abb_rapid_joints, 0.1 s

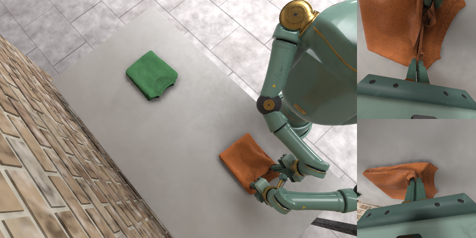R joints 64 -22 -97 62 88 -126 137, 386 113 847, 29 -34 -90, 13 94 -31, 3. L joints 54 27 -60 80 95 -89 -118, 508 102 845, 0 -38 -93, 8 92 -37, 5. Torso joints 363. Base. Camera 728 -50 1979, -15 -26 -95, -74 67 -6
T_ROB_R: MoveAbsJ [63.6,-21.7,-97.0,62.3,87.5,-125.9,136.8], vmax, fine, tool0;
T_ROB_R: g_MoveTo 3.1;
T_ROB_L: MoveAbsJ [53.6,26.8,-60.4,79.5,95.0,-88.8,-118.0], vmax, fine, tool0;
T_ROB_L: g_MoveTo 4.8;
Set_torso [362.9];
Set_base [0.0,0.0,0.0];

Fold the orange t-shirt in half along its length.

T_ROB_R: MoveAbsJ [63.5,-21.7,-96.8,62.3,87.6,-125.7,136.5], vmax, fine, tool0;
T_ROB_R: g_MoveTo 0.0;
T_ROB_L: MoveAbsJ [53.4,26.9,-60.0,79.3,95.4,-88.5,-118.7], vmax, fine, tool0;
T_ROB_L: g_MoveTo 6.3;
Set_base [0.0,0.2,0.0];
